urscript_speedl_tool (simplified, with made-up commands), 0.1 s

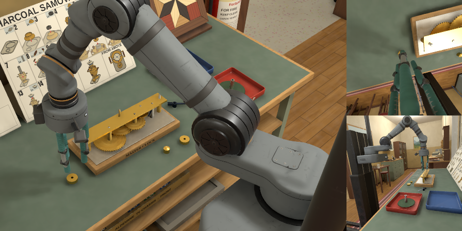R -203 938 846, 1 100 0, 31 0 95, 42. Base. Camera 1017, 4 67 74, 100 -5 0

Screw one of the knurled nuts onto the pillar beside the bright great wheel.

speedl(in_tool([0.012, -0.017, 0.091, 0.00, 0.00, 0.00]), a=5)
rq_move(171)
set_base([0.000, 0.000, 0.00])
